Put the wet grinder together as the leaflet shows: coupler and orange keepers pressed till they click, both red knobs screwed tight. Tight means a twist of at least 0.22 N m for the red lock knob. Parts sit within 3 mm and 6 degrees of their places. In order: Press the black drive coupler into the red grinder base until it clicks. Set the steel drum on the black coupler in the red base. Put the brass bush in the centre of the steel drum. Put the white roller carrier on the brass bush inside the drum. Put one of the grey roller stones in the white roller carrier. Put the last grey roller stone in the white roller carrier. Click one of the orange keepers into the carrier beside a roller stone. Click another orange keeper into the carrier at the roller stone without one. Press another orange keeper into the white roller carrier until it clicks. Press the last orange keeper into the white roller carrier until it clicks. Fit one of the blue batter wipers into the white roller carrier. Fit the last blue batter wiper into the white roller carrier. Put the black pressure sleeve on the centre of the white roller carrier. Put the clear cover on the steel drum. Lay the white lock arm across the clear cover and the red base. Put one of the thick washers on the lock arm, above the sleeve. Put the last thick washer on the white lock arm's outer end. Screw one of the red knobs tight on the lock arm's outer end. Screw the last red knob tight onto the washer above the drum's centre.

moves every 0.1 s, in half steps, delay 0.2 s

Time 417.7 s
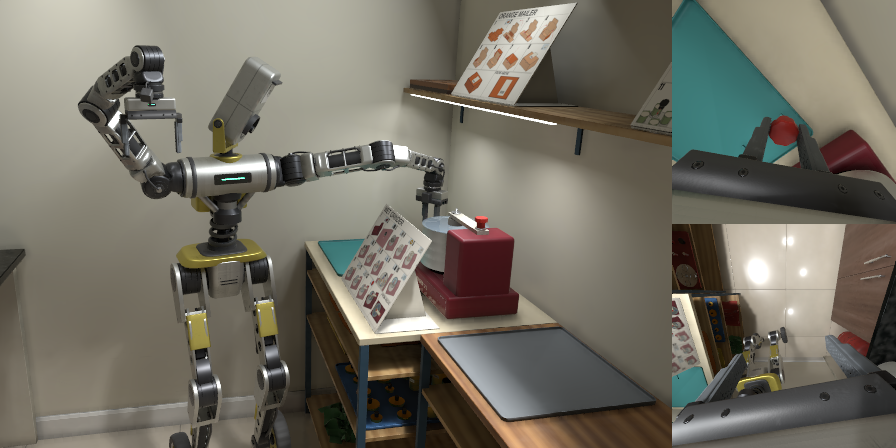C516 R389558611500600500410500456110e341534655 L589646787500600500582500443036e536577741

L526438419500434500500
L522440419500434500500
L520442420500432500500
L516444418500432500500
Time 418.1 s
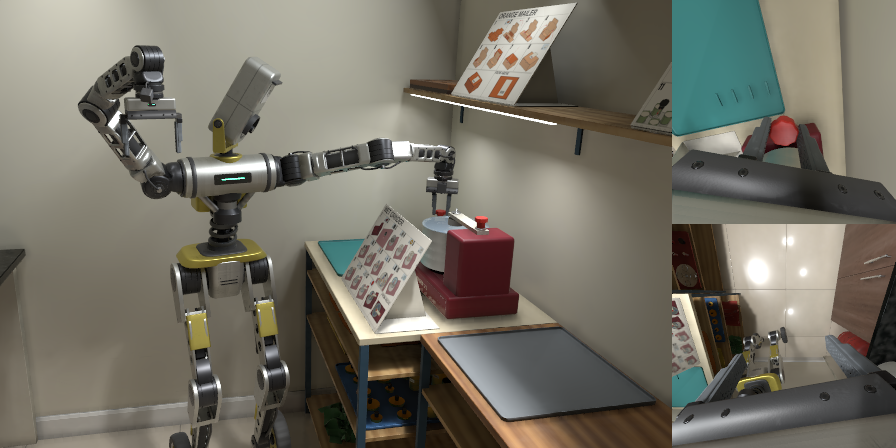C516 R389558611500600500410500456110e341534655 L595633770500600500599500489036e534574731

L513446416500434500500
L509446415498434500500
L507446415498432500500
L505446413500432500500
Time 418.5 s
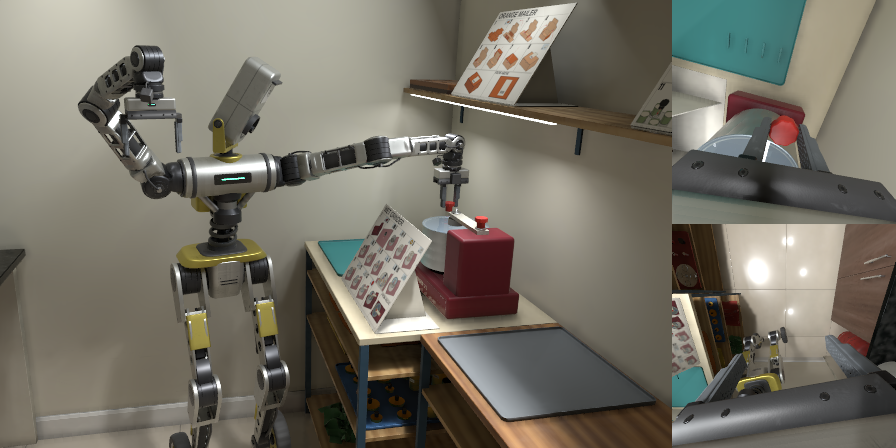C516 R389558611500600500410500456110e341534655 L598621752500600500593500537036e531571724

L505446411500434500500
L504448407500436500500
L503452409498440500500
L502468427498446500500
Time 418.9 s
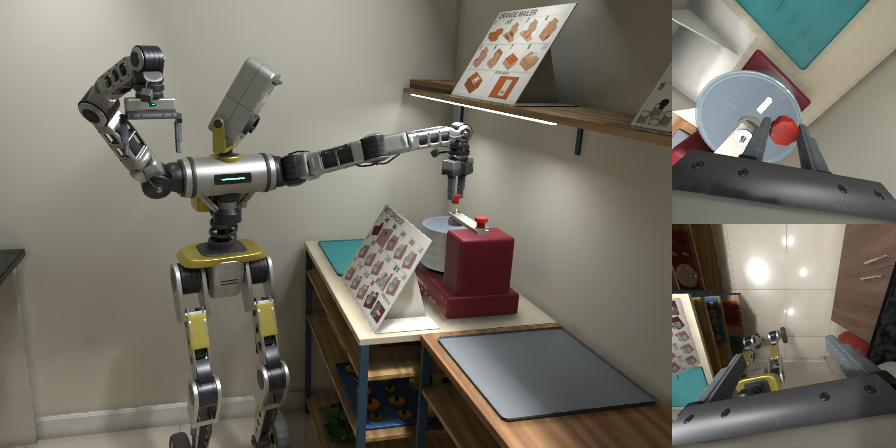C516 R389558611500600500410500456110e341534655 L599609733500600501565499576036e529568720

L503486451498454500500
L501504476500464500500
L501514488500476500500
L501516494500486500500
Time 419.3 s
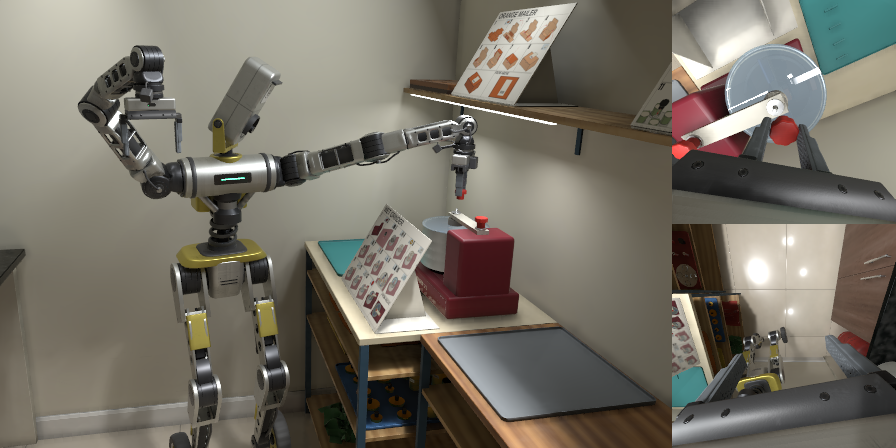C516 R389558611500600500410500456110e341534655 L599606721500600501536500593036e529568721

L500514500500492500500
L500508502
hold
hold
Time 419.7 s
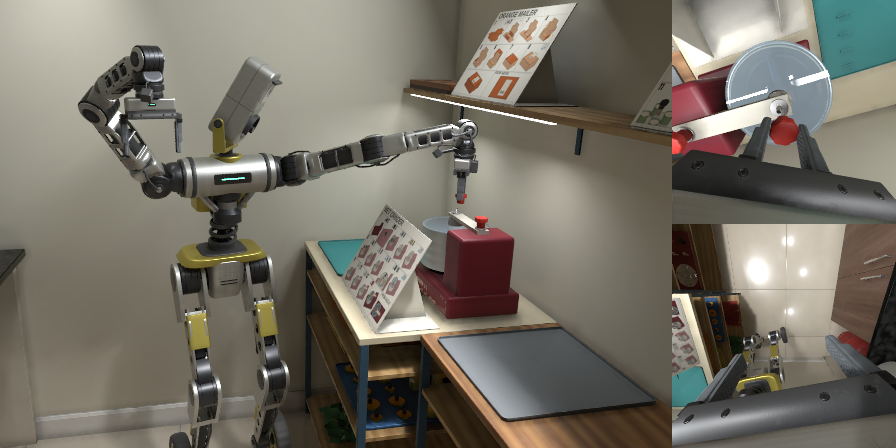C516 R389558611500600500410500456110e341534655 L599608721500600500529500596036e529570719

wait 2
L491504495498500500500
L483510488
L483514488
L491516495
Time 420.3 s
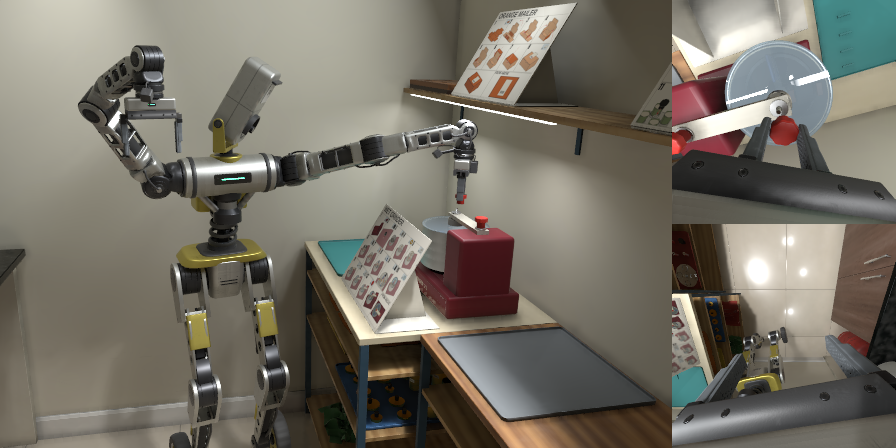C516 R389558611500600500410500456110e341534655 L598609720500600499529501596036e527569715

L498518500
L500518500
L500516498
L500512498
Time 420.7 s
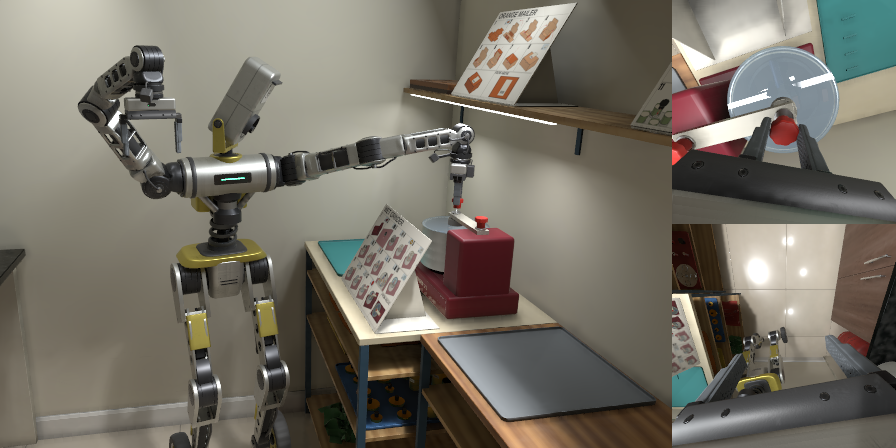C516 R389558611500600500410500456110e341534655 L596612719500600500529500596036e526571711

hold
hold
L500508498498530500500
L500508498498562500500
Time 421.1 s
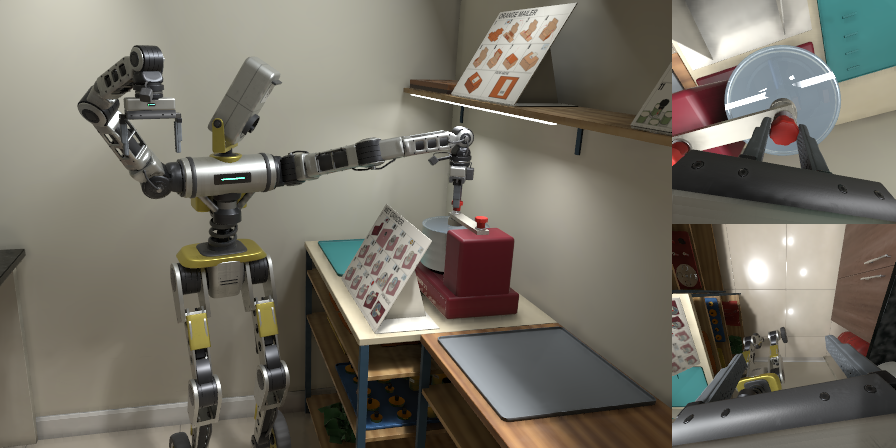C516 R388558611500600500410500456110e341534655 L596614719500600500529500596036e525571711

L502508498500590500500
L502506500500606502500
L502506498500614502500
L502506498500616502500
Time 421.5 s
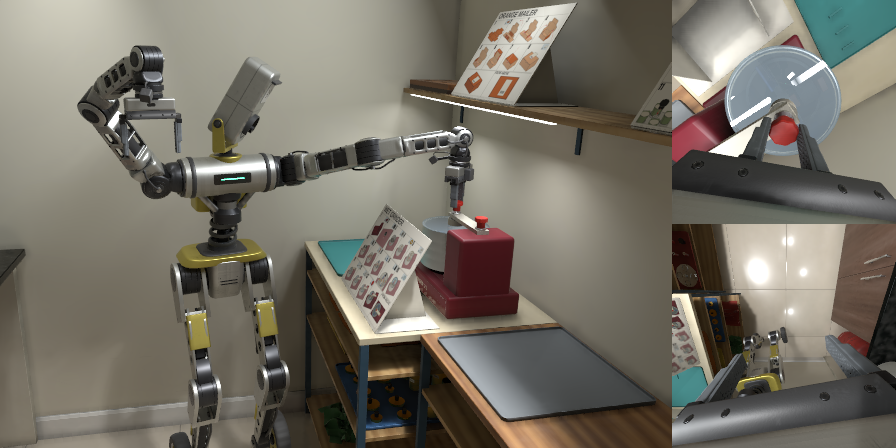C516 R388558611500600500410500456110e341534655 L596614719501600500571499571036e525570710

L500506498500618502500
L500506498500618500500
L500506498500616500500
L500506498500616500500
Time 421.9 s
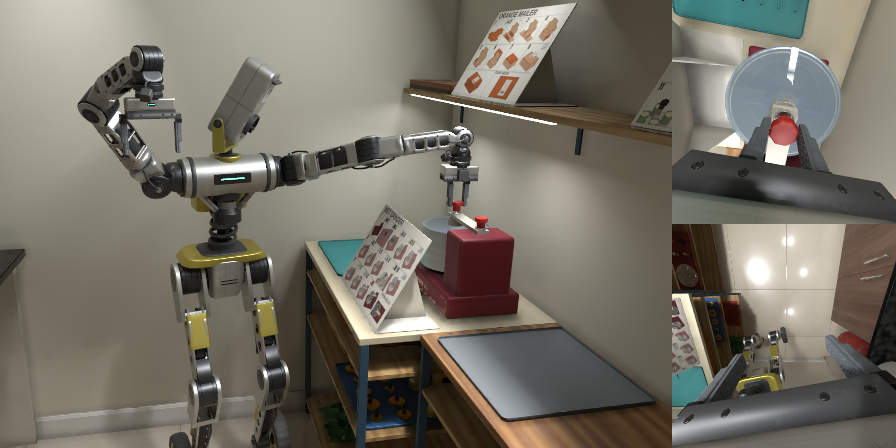C516 R388558611500600500410500456110e341534655 L596614719501600500600499494036e525569711

L500506498500616500500
L500506498500616500500
L498506498500616500500e496488502
L498506498500618500500
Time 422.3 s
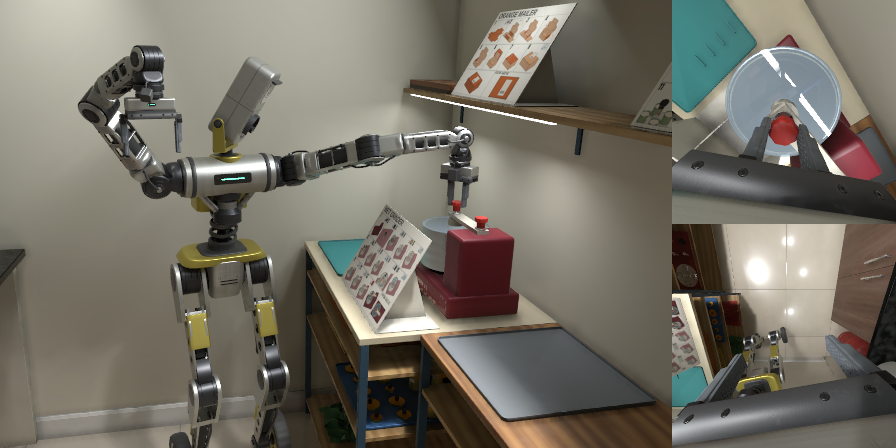C516 R389558611500600500410500456110e341534655 L596614719501600499562499422036e525568712

L498506500500618500500
L498506500500616500500
L498506500502616500500
L498506500502616500500
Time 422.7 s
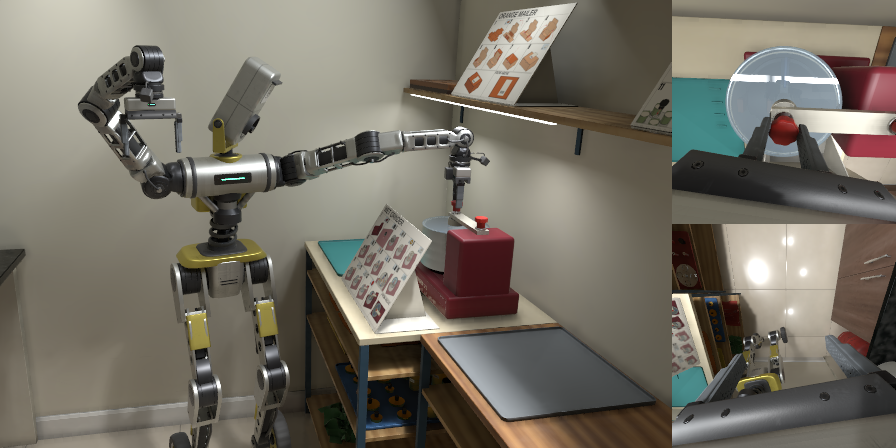C516 R389558611500600500410500456110e341534655 L596614719501600499482499402036e525566713

L498506500502616500500
L498506502502616500500
L498504502502616500500
L500504502502616498500
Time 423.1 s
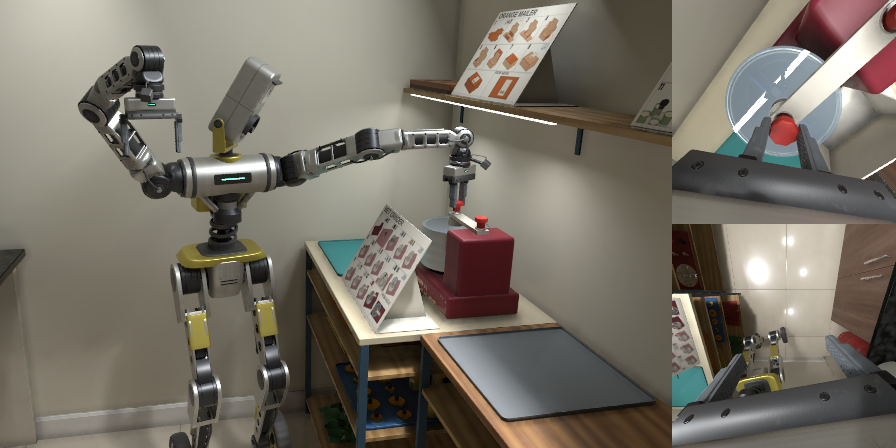C516 R389558611500600500410500456110e341534655 L596614718500600499415499448036e525564714

L500504502502616498500
L500504502502616498500
L500504502500616498500
L500504502500614498500e497482510
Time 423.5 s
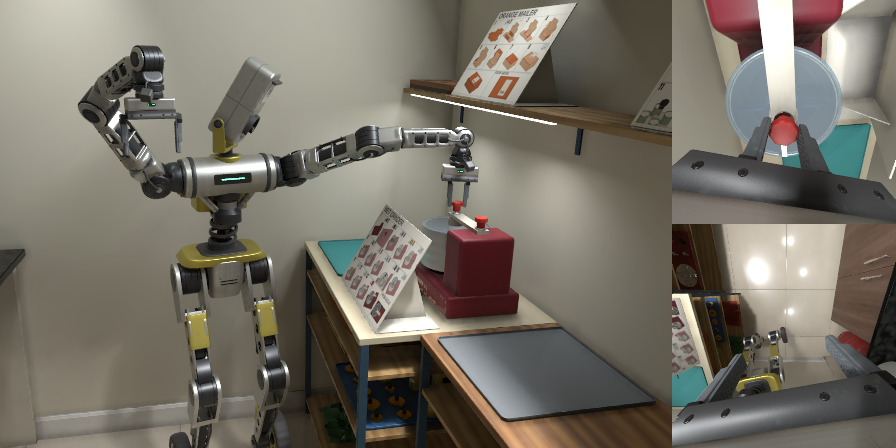C516 R389558611500600500410500456110e341534655 L596614718499600500404500529036e525563715

L500504502500600498500
L502504502498580498500
L502504502498546500500
L502504500498518500500
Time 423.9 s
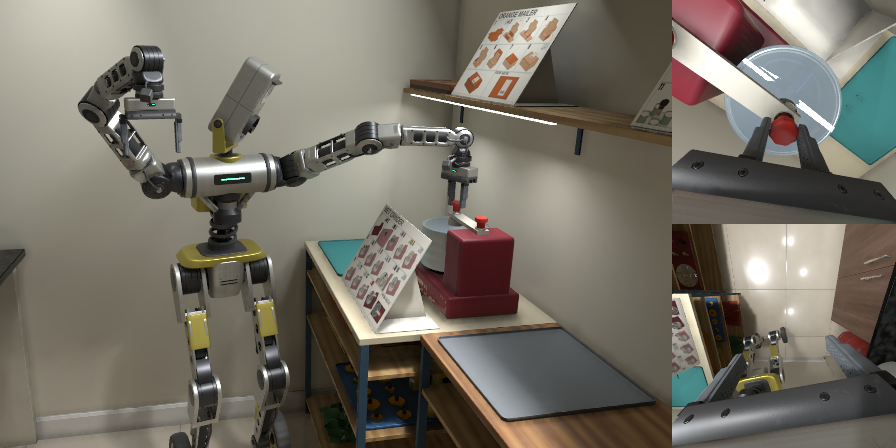C516 R389558611500600500410500456110e341534655 L596614719500600500451500587036e524560717

hold
hold
L502502500498500500511
L502500502498494500500
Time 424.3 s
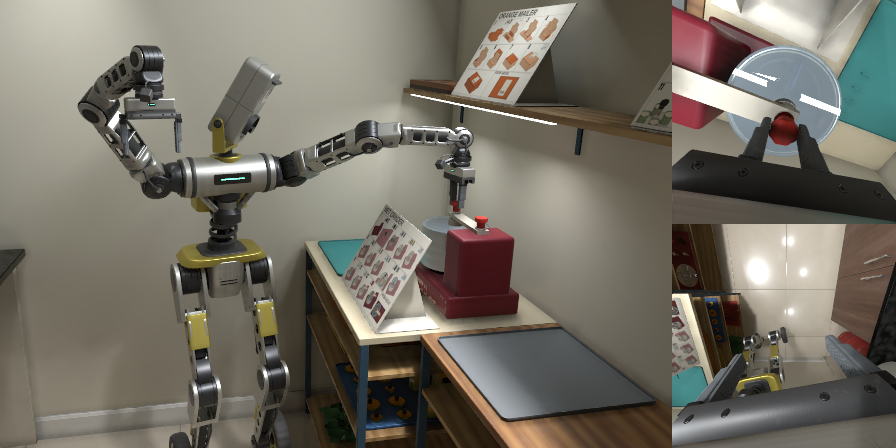C516 R388558611500600500410500456110e341534655 L596614719500600500464500593036e524560718

L502500502498468500500
L500498500498436500500
L500498500500406500500
L500500500500388500500
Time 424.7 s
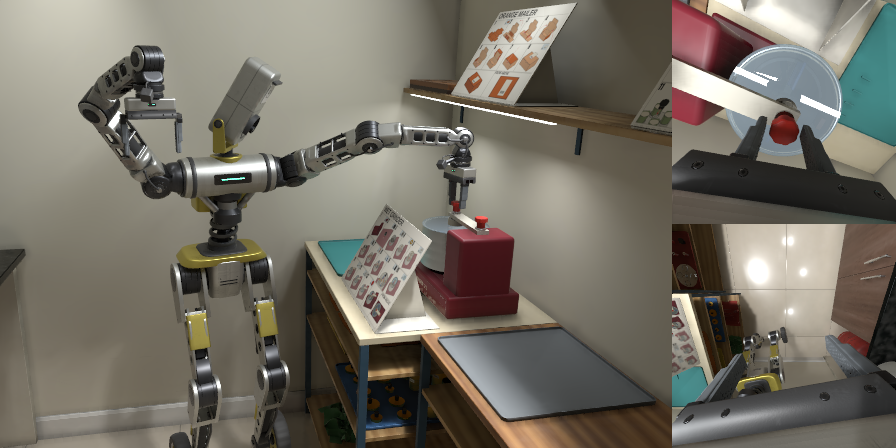C516 R389558611500600500410500456110e341534655 L596614719500600500450500586047e524560717

L500500500500380500500
L500500500500378500500
L500500500500378500500
L500500500500378500500
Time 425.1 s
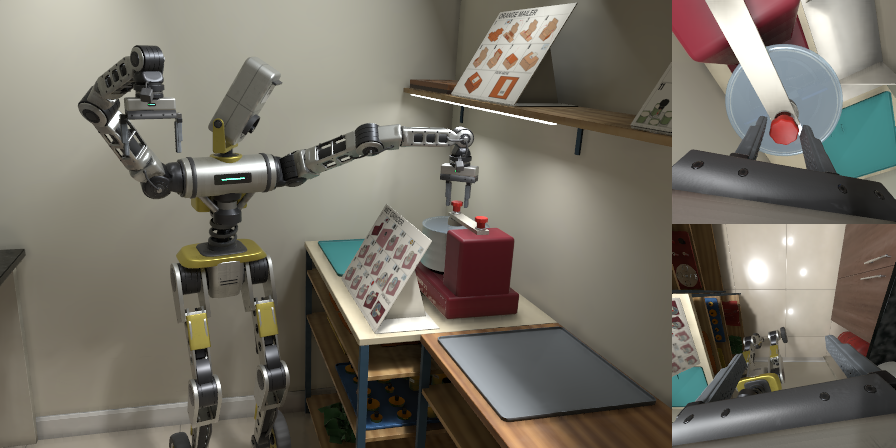C516 R389558611500600500410500456110e341534655 L596614719500600499403500522047e524562715

L500500500500378500500
L500500500500380500500
L500500500500380500500
L500502500498378500500
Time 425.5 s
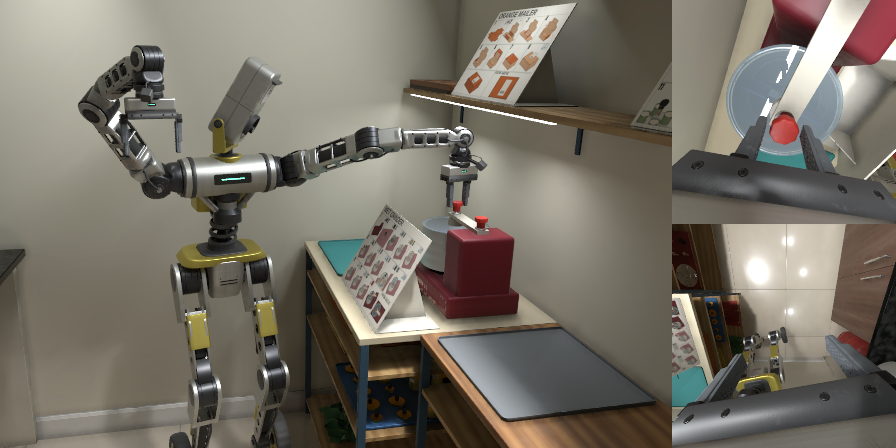C516 R389558611500600500410500456110e341534655 L596614719500600500422500438047e524565713

L500502500498378500500
L500500500500378502500
L500500500500378502500
L500500500500378500500
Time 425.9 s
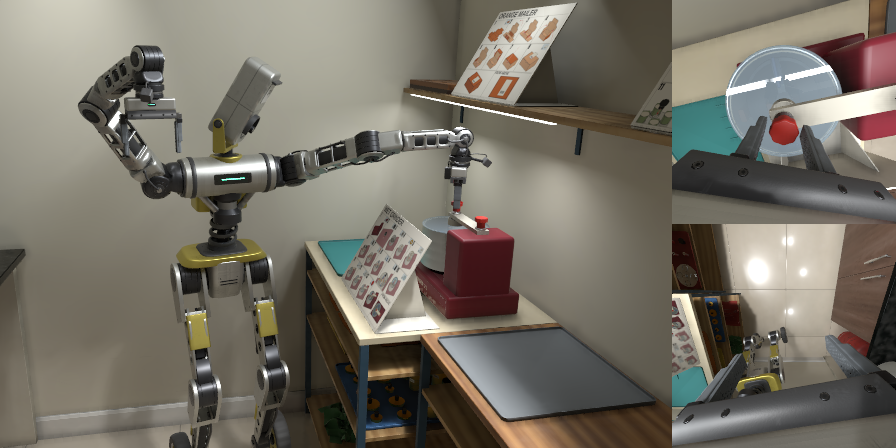C516 R389558611500600500410500456110e341534655 L596614719500600499499499400047e525567712

L500500500500378500500
L500500500500378500500
L500500502500378500500
L500500500500380502500
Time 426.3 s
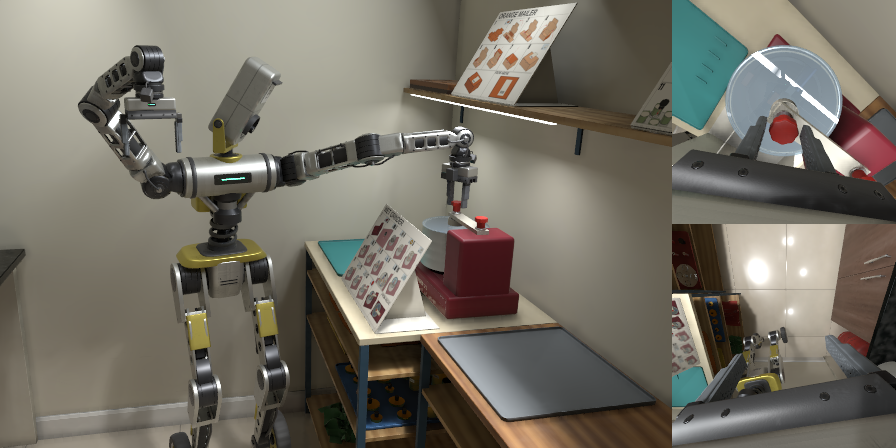C516 R389558611500600500410500456110e341534655 L596614719500600500578500437047e525569711

L500500500498380502500
L500502500498378500500
L500500500500378500500
L500500498500380500500
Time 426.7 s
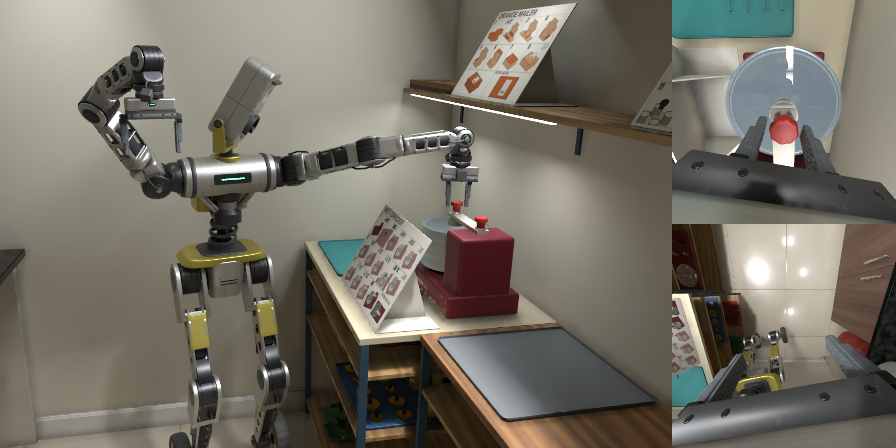C516 R389558611500600500410500456110e341534655 L596614719500600499598500520047e525570711

L500500500500396500500
L500500500500416500500
L500500500500452502500
hold
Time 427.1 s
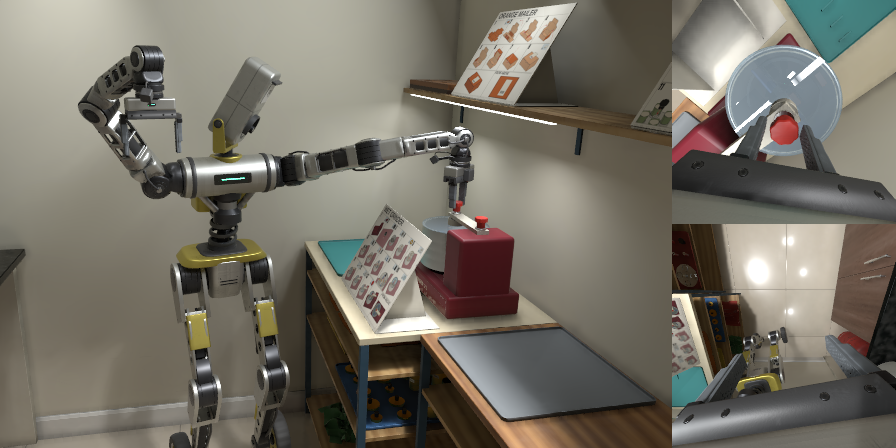C516 R389558611500600500410500456110e341534655 L596614719501600500553500585047e525571710

L500500502500498500500
hold
hold
L500500500500500500460
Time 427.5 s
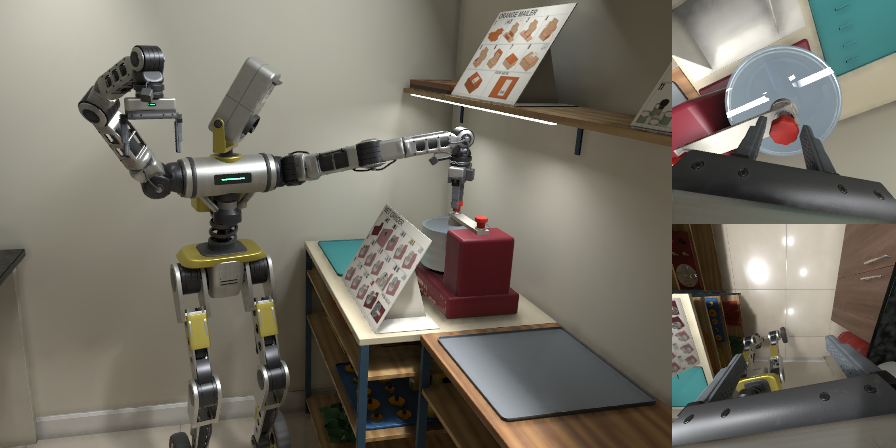C516 R389558611500600500410500456110e341534655 L596614719500600500540500592047e526571710

L500500500500500500460
L500500500500500500490
L500500500500500500490
L500500500500500500490
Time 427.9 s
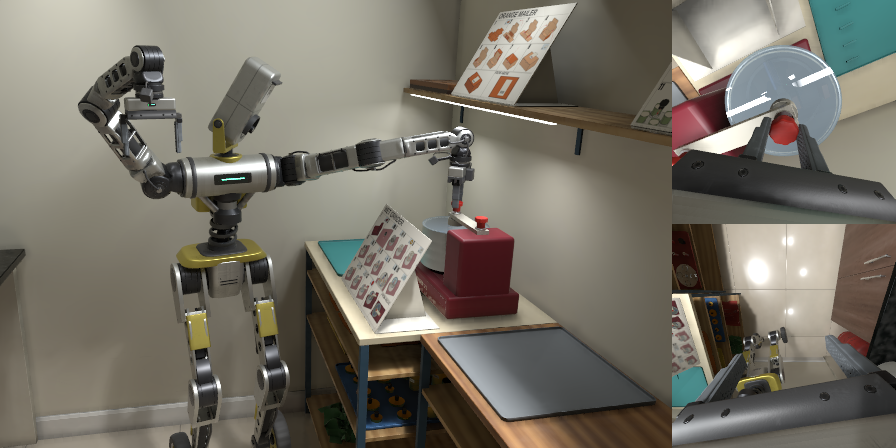C516 R389558611500600500410500456110e341534655 L596614719500600500540500592036e525571710

hold
L500500500500506500500
L500500500500532500500
L500500500500564500500
L500500500500594500500
L500500500500612500500e498488504
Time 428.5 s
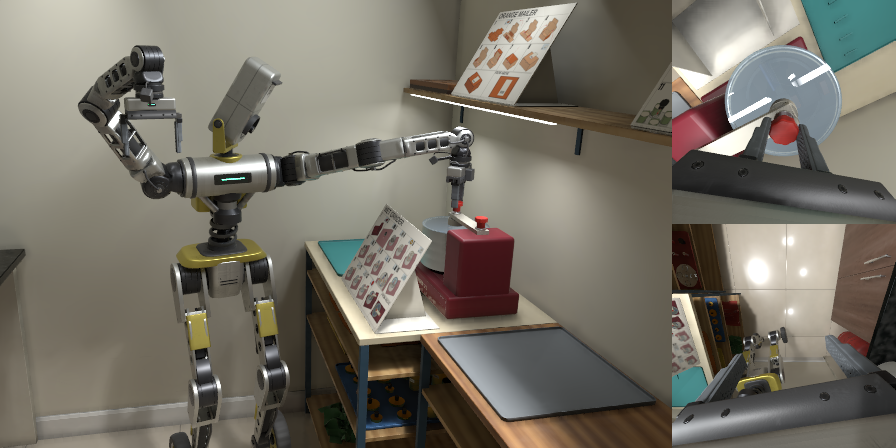C516 R389558611500600500410500456110e341534655 L596614719500600500560500580036e525571710

L500500500500620500500
L500500500500622500500
L500500500500622500500
L500500500500622500500
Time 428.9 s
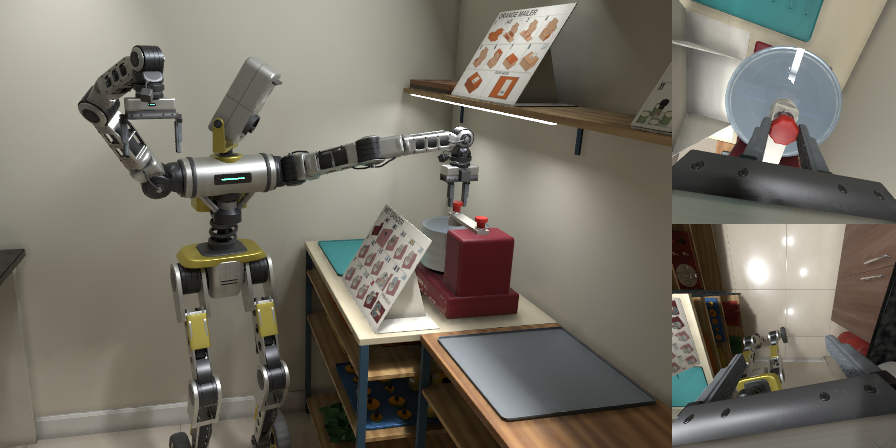C516 R389558611500600500410500456110e341534655 L596614719500600500600500507036e525569711

L500500500500622500500
L500500500500622498500
L500500500500622498500
L500500500500622500500
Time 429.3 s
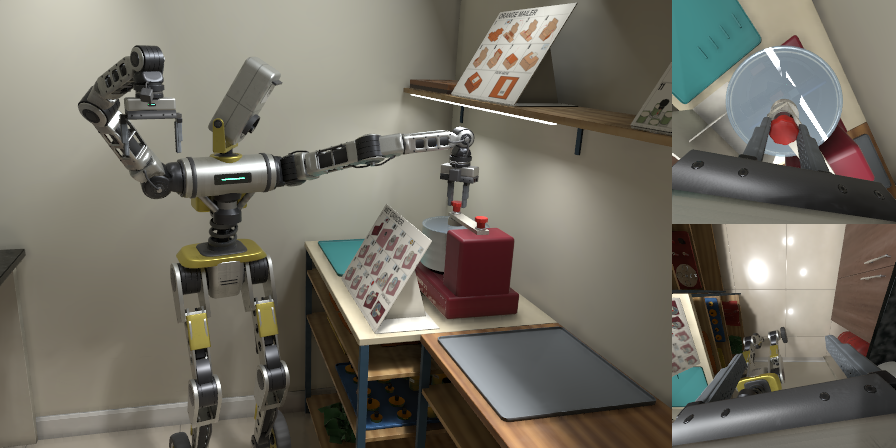C516 R389558611500600500410500456110e341534655 L596614719500600500568500427036e525568712

L500500500500622500500
L500500500500622500500
L500500500500622500500
L500500500500622500500
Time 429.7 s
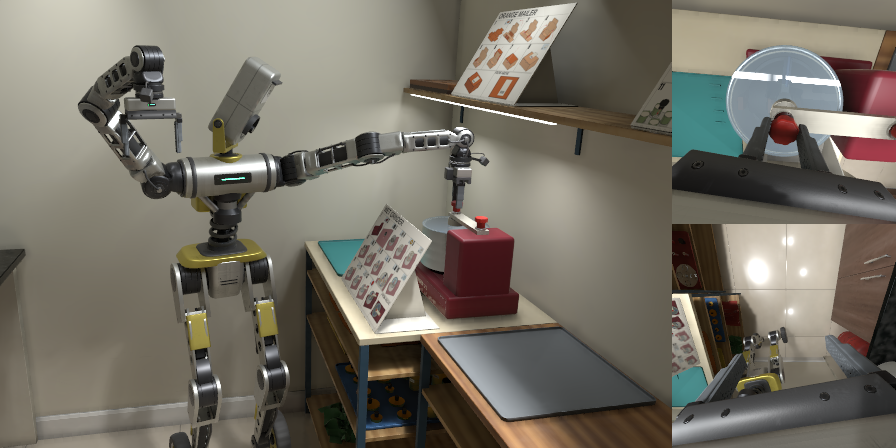C516 R389558611500600500410500456110e341534655 L596614719500600500485500401036e525567713

L500500500500620500500
L500498500498620500500e497484510
L500498500500622500500
L500498500500622498500
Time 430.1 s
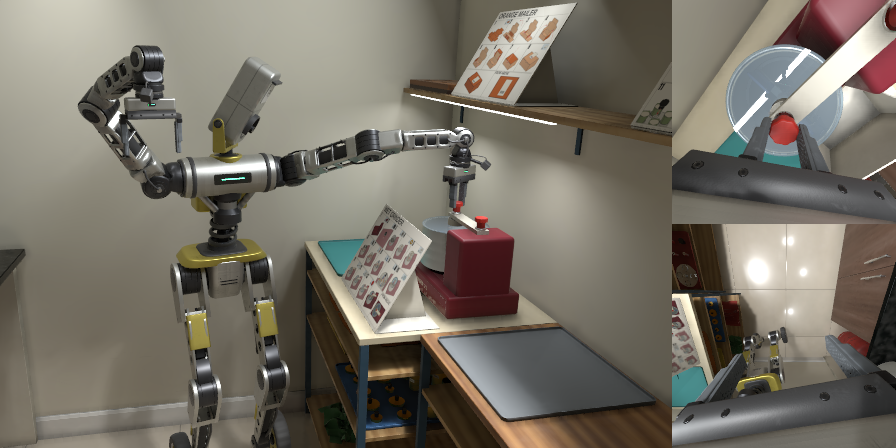C516 R389558611500600500410500456110e341534655 L596614719500600500414500449036e525564714

L500498500498622500500
L500498500500622500500
L500498500500622498500
L500498500500620498500
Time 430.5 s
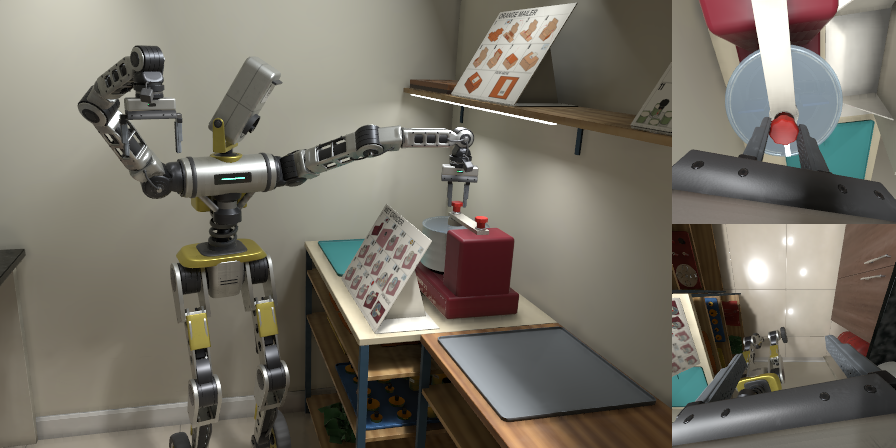C516 R389558611500600500410500456110e341534655 L596614719500600500406500535036e524562715

L500498500500604498500
L500498500500584498500
L500498500500548500500
L500498500500518500500
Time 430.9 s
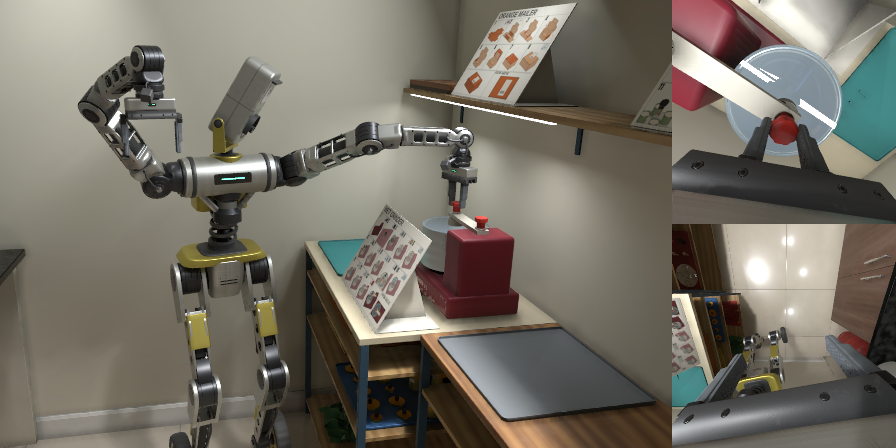C516 R389558611500600500410500456110e341534655 L596614719500600500456500590036e524560717

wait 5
L500496500
hold
hold
L500496500500500498511
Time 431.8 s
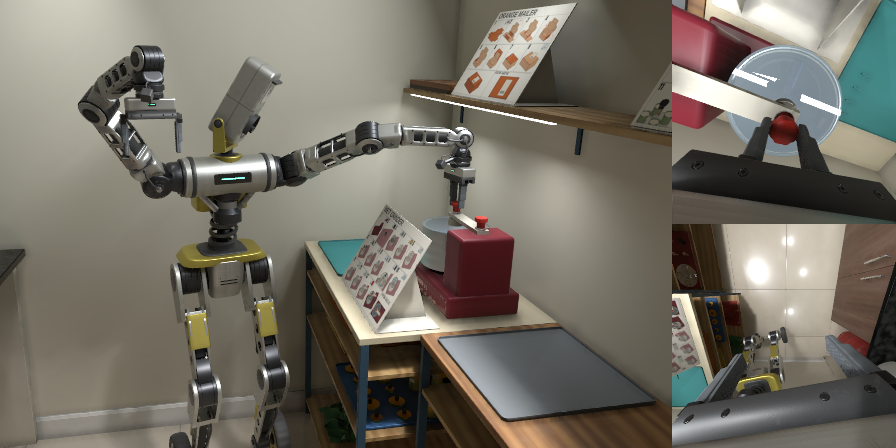C516 R389558611500600500410500456110e341534655 L596614719500600500464500593036e524560717

hold
hold
hold
L500502502498482502500
L500502500498452502500
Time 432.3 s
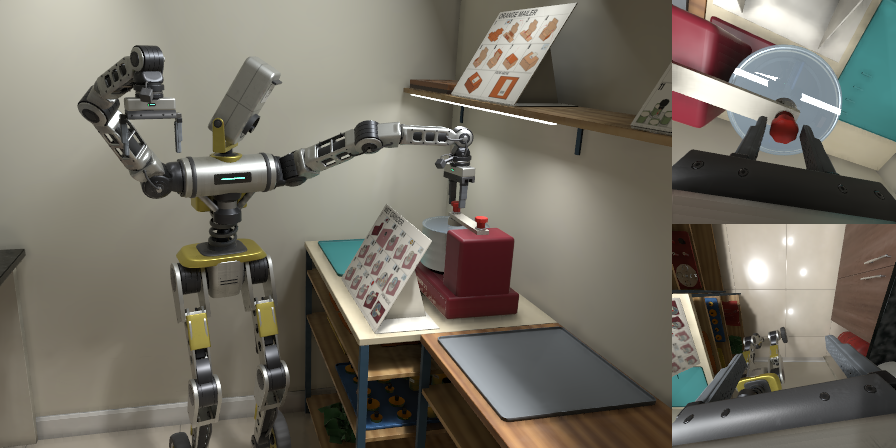C516 R389558611500600500410500456110e341534655 L596614719501600500464500593047e524560717

L500502500500420500500
L500500500500396500500
L500500500500382500500
L500500500500378500500
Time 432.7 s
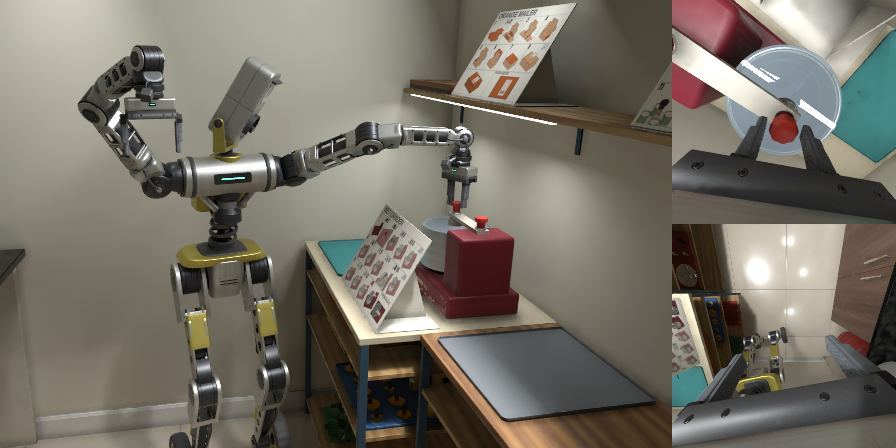C516 R389558611500600500410500456110e341534655 L596614719500600499429501570047e524561716

L498500500500378502500
L498500500500380502500
L500500502500380500500
L502500500500378500500
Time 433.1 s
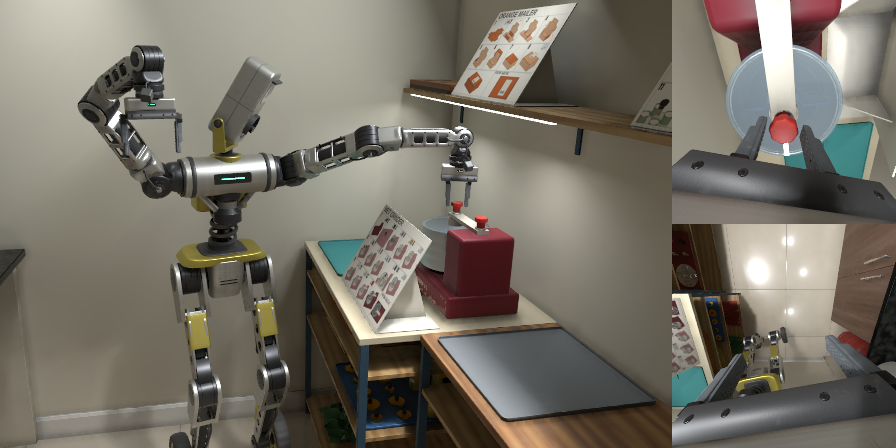C516 R389558611500600500410500456110e341534655 L596614719500600500401500489047e524564714

L500500500500378500500
L500502500500378500500
L500500500500378500500
L500500500500378500500
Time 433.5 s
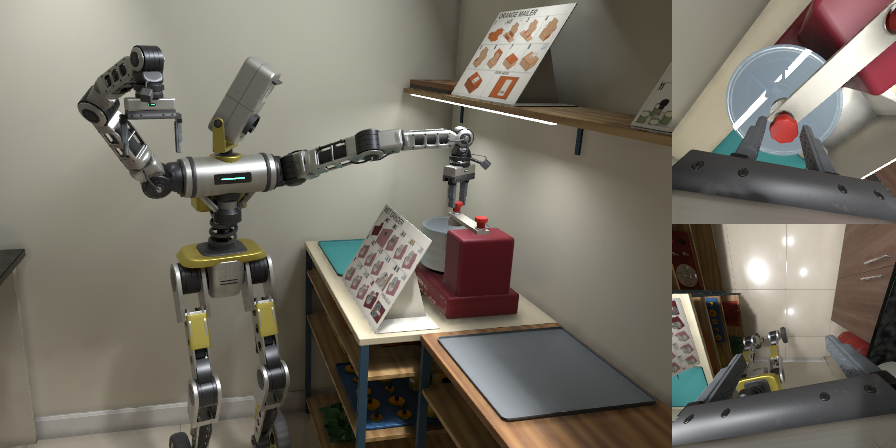C516 R389558611500600500410500456110e341534655 L596614719500600500446500416047e524566712

L500500500500378500500
L500500500498378500500
L500500500498378500500
L500500500500378502500
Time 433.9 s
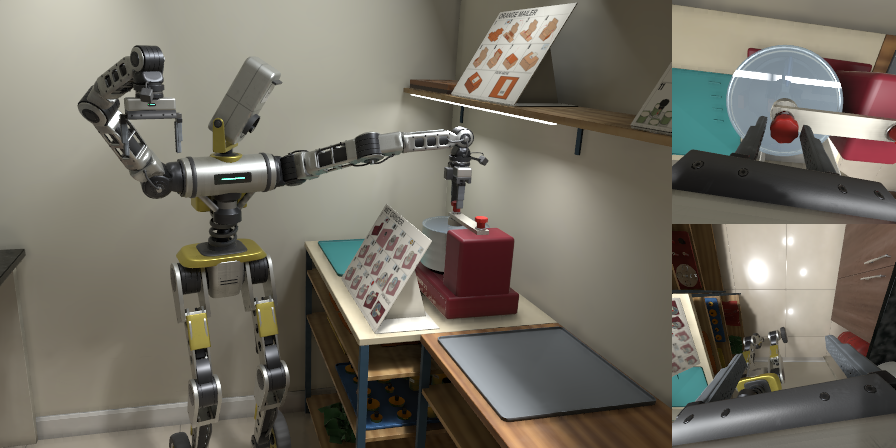C516 R389558611500600500410500456110e341534655 L596614719500600500533500405047e525568711

L500500500500380502500
L500500500500380500500
L500500500500378500500
L500500500500378500500
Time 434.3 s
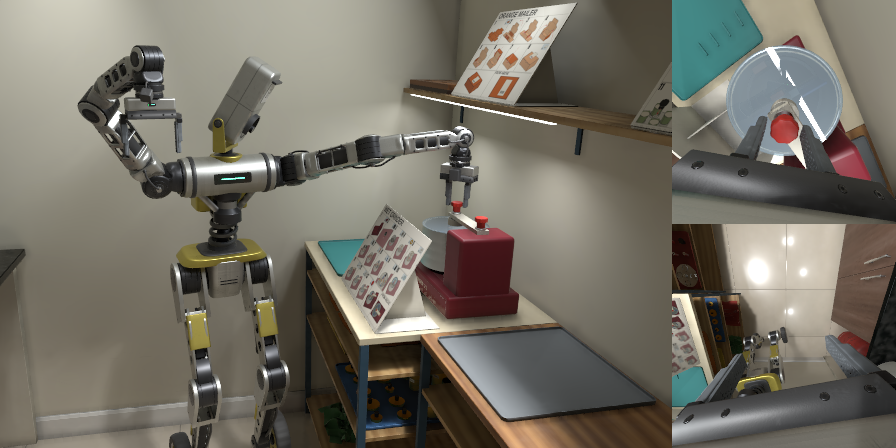C516 R389558611500600500410500456110e341534655 L596614719500600500594500466047e525569711

L500500502500378502500
L500500500498378500500
L500500500500388500500
L500500498500404500500
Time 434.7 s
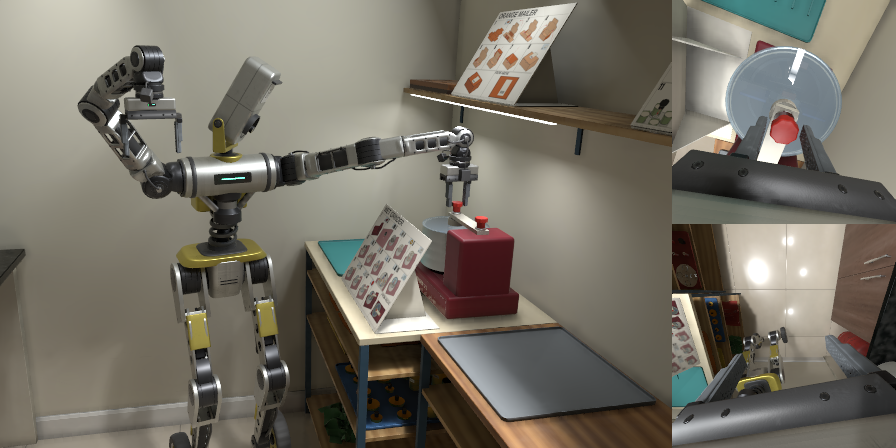C516 R389558611500600500410500456110e341534655 L596614719500600500585500552047e525571710

L500500500500434500500
L500500500498468500500
L500500500
hold
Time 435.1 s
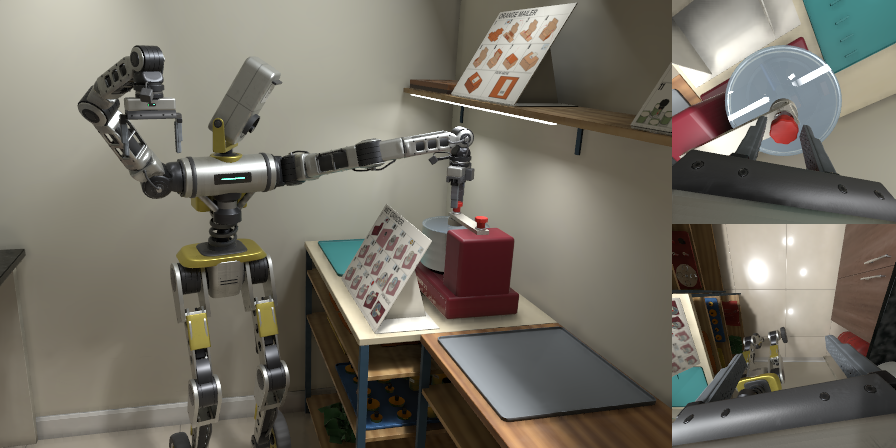C516 R389558611500600500410500456110e341534655 L596614719501600500541500591047e525571710

hold
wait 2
L500502500
hold
hold
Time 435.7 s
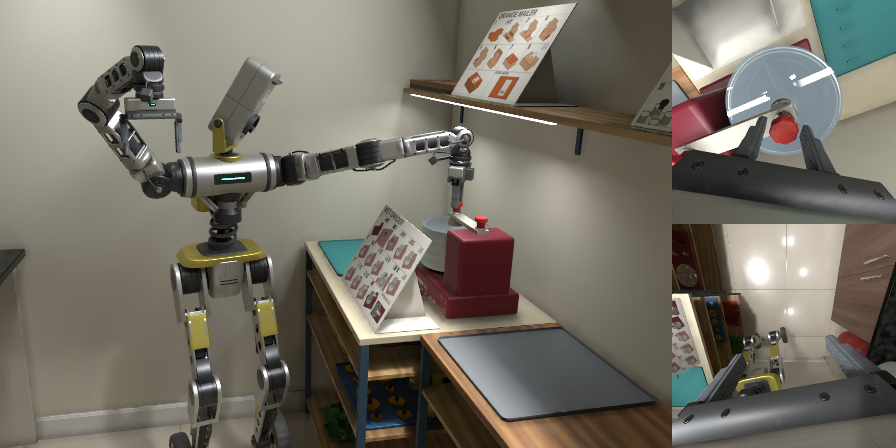C516 R389558611500600500410500456110e341534655 L596614719500600499540501592047e525571710

hold
L500500500500500500460
L500500500500500500460
L500500500500500500460
L500500500500500500490
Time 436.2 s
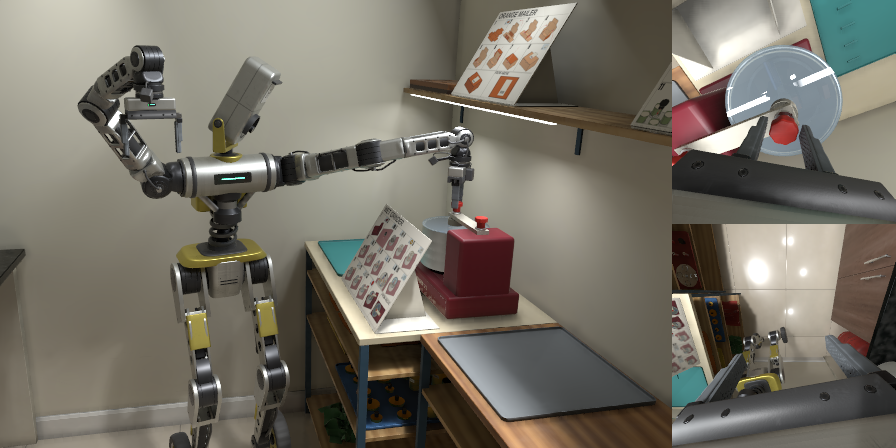C516 R389558611500600500410500456110e341534655 L596614719500600499540501592036e525572710

L500500500500500500490
L500500500500500500490
L500500500502518500500
L500500500502548500500
L500500500500580500500e499490506
L500500500500604500500
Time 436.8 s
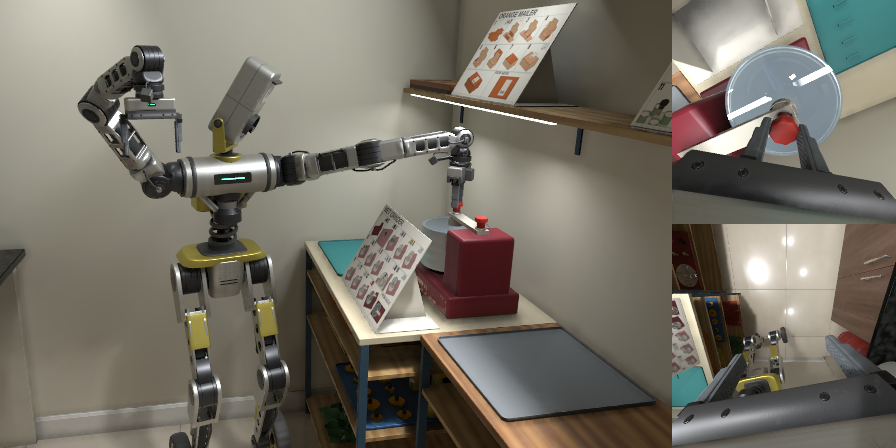C516 R389558611500600500410500456110e341534655 L596614719500600499554501584036e525571710

L500500500502618500500
L500500500502622498500
L500500500500622498500
L500500500500620498500
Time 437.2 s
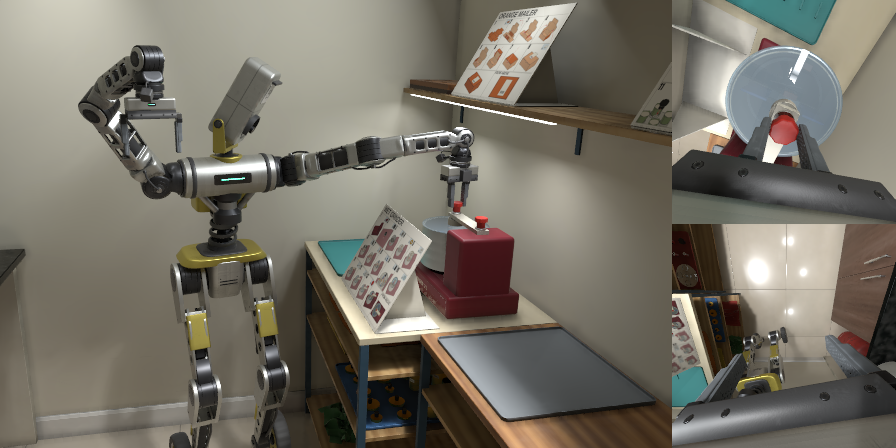C516 R389558611500600500410500456110e341534655 L596614719500600500598501518036e525570711

L500500500500620498500
L500500500500622498500
L500500500500622498500
L500500500498622498500
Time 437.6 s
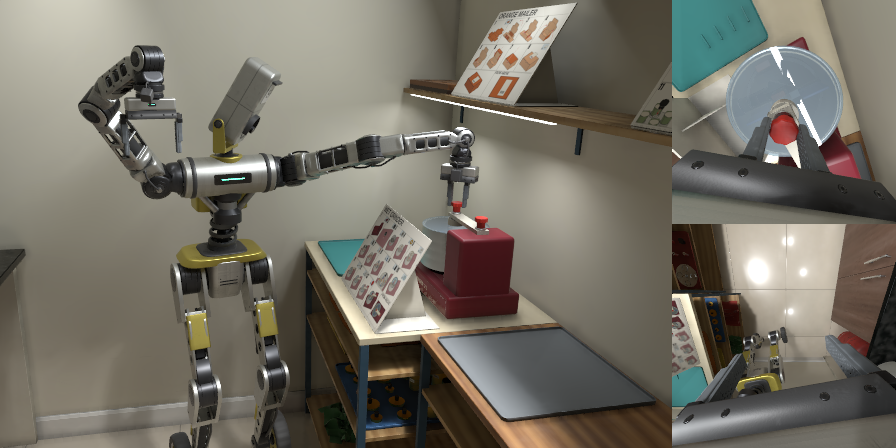C516 R389558611500600500410500456110e341534655 L596614719499600500576501435036e525569712

L498500500498622498500
L498500500498622498500
L498498500498622498500
L498498500498622500500
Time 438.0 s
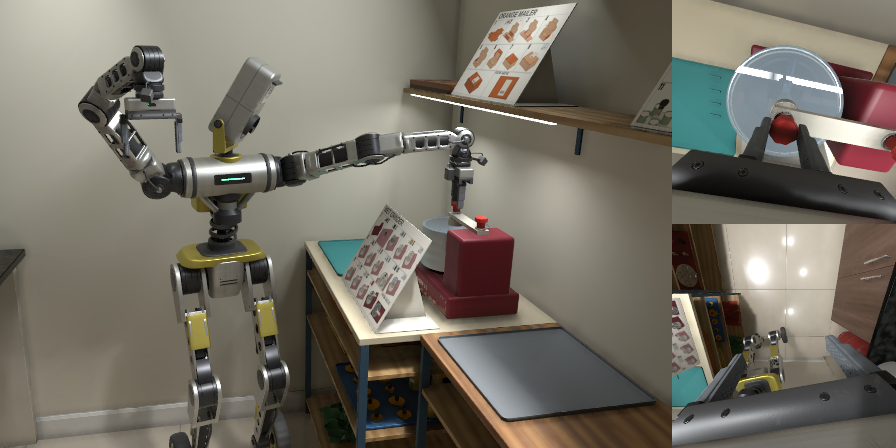C516 R389558611500600500410500456110e341534655 L596614719500600501497501400036e525567712

L498498500498620500500
L498498500498620500500e499484510
L498498500500622500500
L498498502500622500500
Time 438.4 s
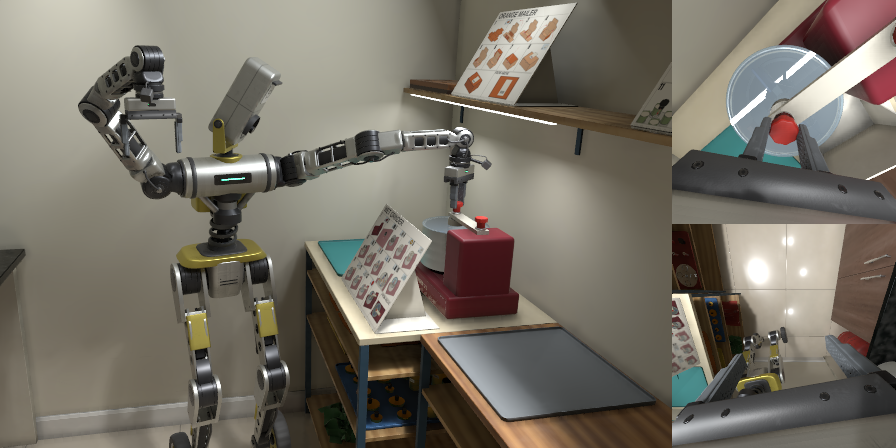C516 R389558611500600500410500456110e341534655 L596614719501600500421500439036e524565713

L498498502500622500500
L500498502500622500500
L500498502500622500500
L500498502500622500500
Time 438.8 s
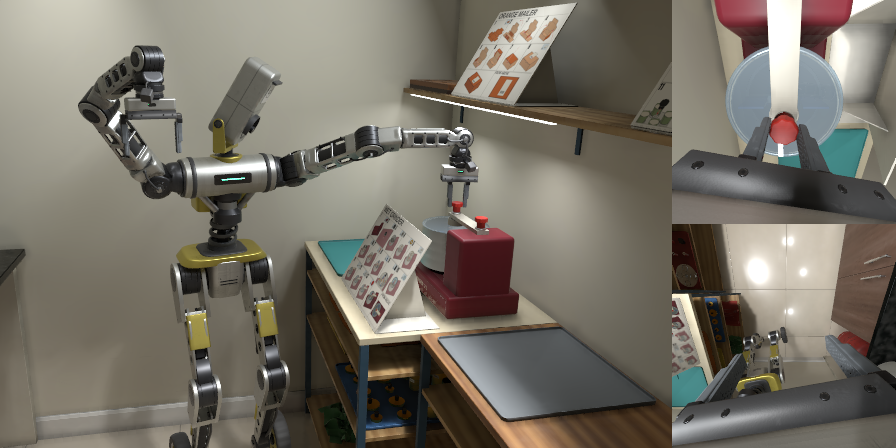C516 R389558611500600500410500456110e341534655 L596614719500600500403500524036e524562715

L500498502500612500500
L500498502500596500500
L500498500500566500500
L500498500500530500500
